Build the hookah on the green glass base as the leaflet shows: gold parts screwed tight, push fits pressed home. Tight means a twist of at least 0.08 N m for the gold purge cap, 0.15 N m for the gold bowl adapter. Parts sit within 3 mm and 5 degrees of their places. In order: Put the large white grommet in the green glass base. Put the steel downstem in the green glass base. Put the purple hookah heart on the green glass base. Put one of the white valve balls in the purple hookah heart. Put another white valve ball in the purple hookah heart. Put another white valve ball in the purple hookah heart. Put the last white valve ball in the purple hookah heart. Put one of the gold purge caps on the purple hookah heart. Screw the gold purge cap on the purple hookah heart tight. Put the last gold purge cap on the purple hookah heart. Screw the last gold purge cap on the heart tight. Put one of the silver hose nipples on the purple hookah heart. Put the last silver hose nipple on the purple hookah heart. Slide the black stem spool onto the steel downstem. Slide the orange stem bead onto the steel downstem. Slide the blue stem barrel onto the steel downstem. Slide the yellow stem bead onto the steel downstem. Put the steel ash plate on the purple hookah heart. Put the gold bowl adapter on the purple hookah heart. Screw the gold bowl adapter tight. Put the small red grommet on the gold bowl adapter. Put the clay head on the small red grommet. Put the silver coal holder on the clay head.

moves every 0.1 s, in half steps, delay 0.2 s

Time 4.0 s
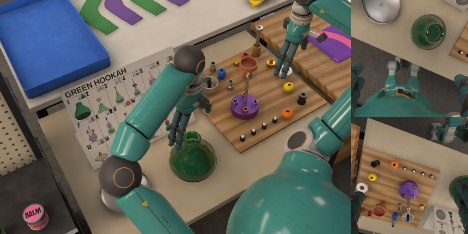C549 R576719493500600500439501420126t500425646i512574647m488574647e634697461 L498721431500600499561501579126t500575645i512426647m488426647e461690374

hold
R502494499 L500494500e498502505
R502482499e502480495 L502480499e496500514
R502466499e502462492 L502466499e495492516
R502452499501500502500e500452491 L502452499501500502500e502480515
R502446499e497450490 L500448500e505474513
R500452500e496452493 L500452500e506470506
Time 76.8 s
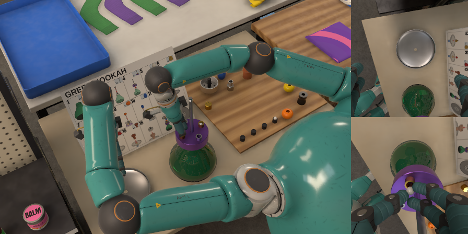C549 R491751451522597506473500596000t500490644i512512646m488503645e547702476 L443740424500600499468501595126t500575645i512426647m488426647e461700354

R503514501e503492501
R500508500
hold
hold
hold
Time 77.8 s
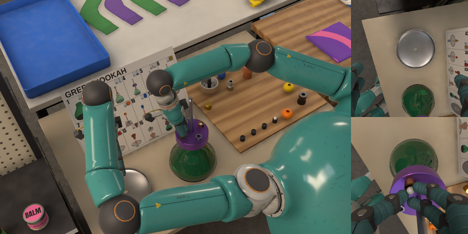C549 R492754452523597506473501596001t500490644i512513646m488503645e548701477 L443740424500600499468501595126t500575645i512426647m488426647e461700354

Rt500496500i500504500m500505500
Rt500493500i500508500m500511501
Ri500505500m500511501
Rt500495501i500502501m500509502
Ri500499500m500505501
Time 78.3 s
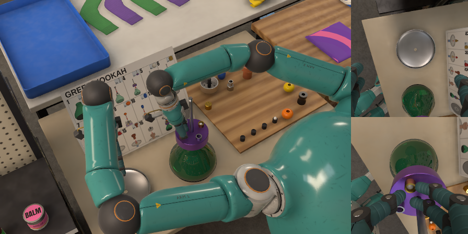C549 R492754452523597506473501596014t500484645i512519646m488511645e548701477 L443740424500600499468501595126t500575645i512426647m488426647e461700354

Ri500499500m500503501
hold
hold
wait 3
R495476498
R488454495
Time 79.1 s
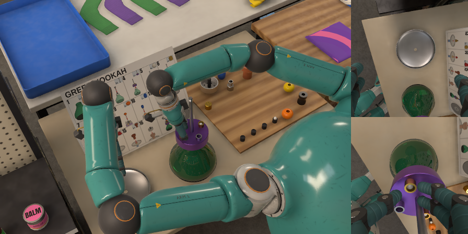C549 R492754452523597506473501596022t500480645i512519646m488518647e548701477 L443740424500600499468501595126t500575645i512426647m488426647e461700354

R489452488501498502500
R495462478499494503500
R510474453497486504500
R528486434498478505500
R548500439498472508500
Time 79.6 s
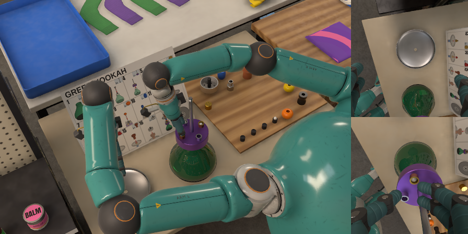C549 R492744444520598506466501594022t500480645i512519646m488519647e548697470 L443740424500600499468501595126t500575645i512426647m488426647e461700354

R565514457496470509500
R579524486495470507500
R591532511494470506500
R594536533494474506500
R592540550494478506500e553510603
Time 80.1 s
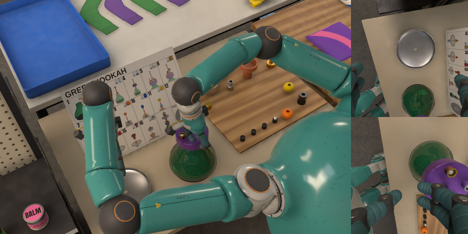C549 R509748437511599508443500582022t500480645i512519646m488519647e554693487 L443740424500600499468501595126t500575645i512426647m488426647e461700354

R587542561493480504500
R583542566495482503500
R577542569497486502500
R575542573496486500500
R573542574496486500500e581530576
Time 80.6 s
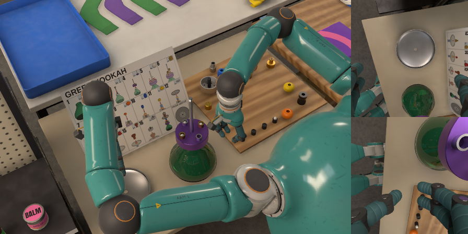C549 R532758453504600505429499571022t500480645i512519646m488519647e571698513 L443740424500600499468501595126t500575645i512426647m488426647e461700354

R571542575498488501500e589526569
R570542576498490501500e593532560
R568544577498490501500e601534554
R567544579498490501500e614530549
R566544578498490501500e620528539
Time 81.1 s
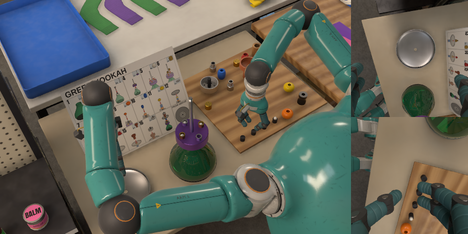C549 R552770473501600502422500562022t500480645i512519646m488519647e596707531 L443740424500600499468501595126t500575645i512426647m488426647e461700354

R566544578498490501500e625526527
R563544577498490501500e625524515
R560542574498492501500e621518504
R557540569498494501500e607506491
R544530554500494500500e579506490
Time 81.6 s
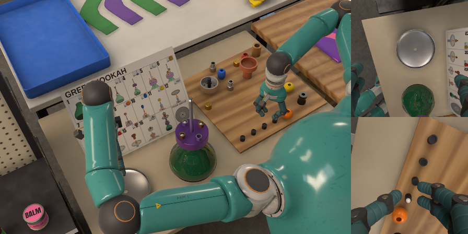C549 R569782494499600500416499555022t500480645i512519646m488519647e630714537 L443740424500600499468501595126t500575645i512426647m488426647e461700354

R526518534500496500500e545502491
R511508516e520500496
Re506504499
R501500502
hold
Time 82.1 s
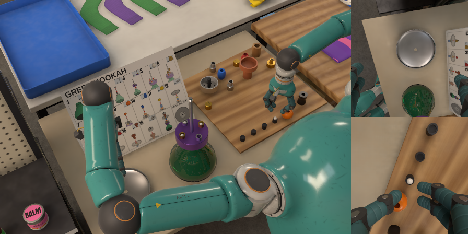C549 R576787502499600500415499552022t500480645i512519646m488519647e643714535 L443740424500600499468500595126t500575645i512426647m488426647e461699354

hold
R500508500
R498524501
R498534501
R498536501500498500500
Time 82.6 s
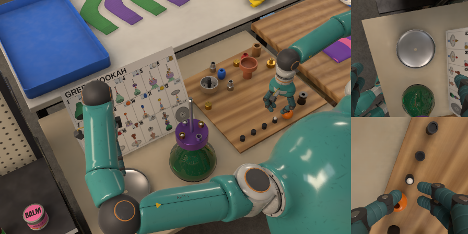C549 R576789502499600500415500552022t500480645i512519646m488519647e642716535 L443740424500600499468501595126t500575645i512426647m488426647e461700354

R500534500
R500530500
R500522500
hold
hold
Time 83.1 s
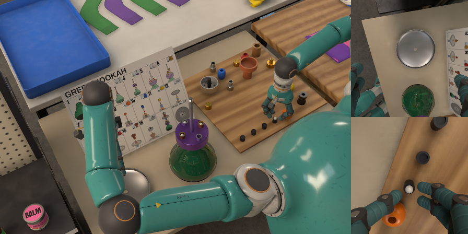C549 R576798502499600499414500552022t500480645i512519646m488519647e641721536 L443740424500600499468501595126t500575645i512426647m488426647e461700354

Rt500501500m500499500
Rt500505500i500495500m500495500
hold
Rt500505500i500495500m500495500
Rt500505500i500495500m500495500
Rt500505500i500495500m500495500
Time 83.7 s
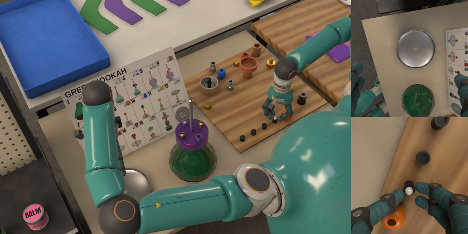C549 R576798502499600500414500552012t500485646i512514646m488513647e641721536 L443740424500600499468501595126t500575645i512426647m488426647e461700354

Rt500499500i500495500m500495500
Rt500499500i500500499m500495500
Ri500501500m500495500
Rt500505498i500497499m500499499
Rt500508497i500494498m500498498
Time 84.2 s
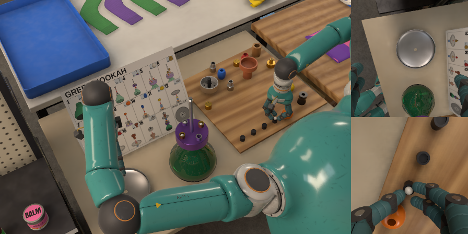C549 R576798502499600500414499552008t500485646i512513647m488507647e641721536 L443740424500600499468501595126t500575645i512426647m488426647e461700354

Rt500506498i500495499m500500499
Rt500502500
hold
R500498500t500502499i500495498
Rt500503499i500495498m500499500
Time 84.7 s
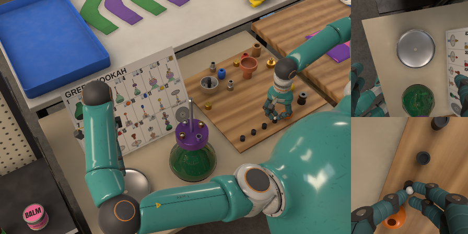C549 R576798502499600500414499552004t500488645i512512647m488506645e641721536 L443740424500600499468501595126t500575645i512426647m488426647e461700354

R500496500t500504499
R500492500
R500490500
R500488500
R500484500i500494498
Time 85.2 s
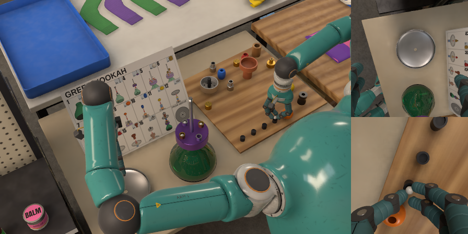C549 R576796502499600500414500552002t500489645i512511647m488505645e641720536 L443740424500600499468501595126t500575645i512426647m488426647e461700354

R500480500
R500478500e502482499
R500478500
R500478500
R500480500
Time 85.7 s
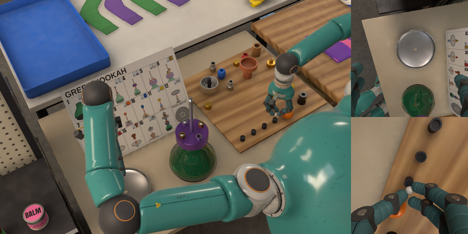C549 R576790502499600500414499552002t500489645i512511647m488505645e642716535 L443740424500600499468501595126t500575645i512426647m488426647e461700354

R500482500
R500488500
hold
hold
R499498498
